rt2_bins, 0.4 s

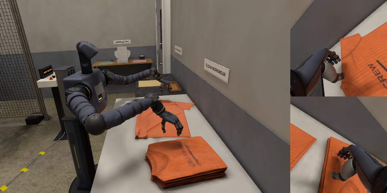R 610 -221 948, 0 0 -100, 100 1 0, 60, tips 15 9 124, 21 84 125, 4 84 125, -12 85 122, -28 87 109. L 539 471 932, -1 0 -100, -99 -15 1, 40, tips 15 -19 124, 21 -75 125, 4 -74 125, -13 -75 121, -27 -77 109. Base. Camera 635 -1105 1499, -17 92 -36, 99 16 -5

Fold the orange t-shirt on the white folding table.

0 128 128 128 128 128 128 94 128 128 128 128 128 128 128 128 128 128 128 128 128 128 128 135 126 128 128 128 128 148 128 128 128 128 128 128 128 128 128 128 128 128 128 128 128 128 128 128
